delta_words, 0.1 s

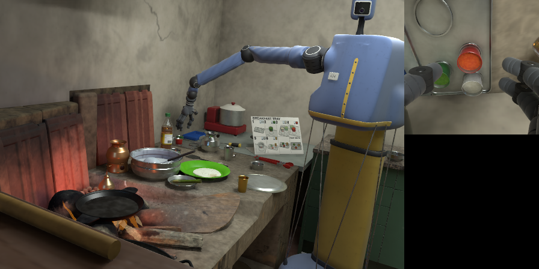R -86 595 2689, -15 98 12, -60 1 -80, 79, tips 0 -51 176, 15 50 178, -15 50 178. Base. Camera 748, 2 23 97, 100 -8 0

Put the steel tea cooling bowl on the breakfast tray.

R right 26 up 40 near 21 tipnear 1 ccw 2 tipright 1 open 2t500498500i500502500m500502500 B500500500
